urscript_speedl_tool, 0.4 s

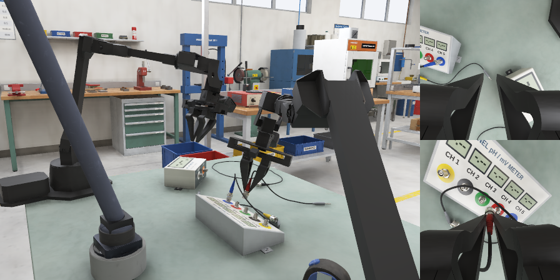R 94 287 750, -27 96 -11, -91 -21 36, 9. L -36 206 913, -22 94 -24, -71 2 71, 18. Camera 373, 0 23 97, 100 -1 0

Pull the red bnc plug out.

speedl(in_tool([-0.022, 0.038, 0.017, 0.00, 0.01, -0.01]), a=5) # right
rq_move(255) # right
speedl(in_tool([0.000, 0.000, 0.000, 0.00, 0.00, 0.00]), a=5) # left
rq_move(185) # left
